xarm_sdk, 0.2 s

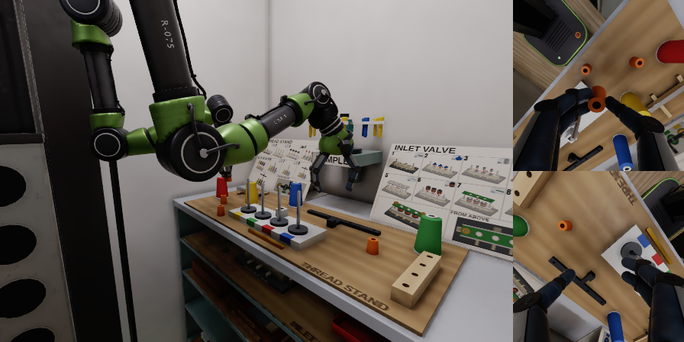R 523 -285 170, -1 0 -100, -79 61 1, 66, tips 0 -42 145, 12 41 147, -12 41 147. L 433 103 165, 0 0 -100, 77 64 0, 16, tips 0 16 145, 12 -16 146, -12 -16 146. Base. Camera -43 -630 327, 63 75 -18, 76 -64 -1
right.set_servo_cartesian([523.0, -285.2, 169.8, 179.6, -0.3, -127.4])
right.set_gripper_position(445)
right.move_thumb(0.0, -42.2, 145.3)
right.move_index(11.5, 40.8, 146.8)
right.move_middle(-11.5, 40.9, 146.8)
left.set_servo_cartesian([433.5, 103.0, 164.9, 179.8, -0.2, 130.0])
left.set_gripper_position(106)
left.move_thumb(0.0, 16.4, 145.0)
left.move_index(11.5, -16.3, 146.3)
left.move_middle(-11.5, -16.5, 146.0)
base.move(0.0, 0.0, 0.0)

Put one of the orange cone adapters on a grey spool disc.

right.set_servo_cartesian([541.0, -355.0, 133.8, 180.2, -0.3, -127.5])
right.set_gripper_position(446)
right.move_thumb(0.0, -42.0, 145.3)
right.move_index(11.5, 40.7, 146.8)
right.move_middle(-11.5, 41.6, 146.8)
left.set_servo_cartesian([450.6, 42.6, 196.1, 180.1, -0.3, 128.5])
left.set_gripper_position(5)
left.move_thumb(0.0, 6.6, 141.8)
left.move_index(11.5, -8.2, 143.5)
left.move_middle(-11.5, -9.4, 143.4)
base.move(-0.1, -0.1, 0.0)
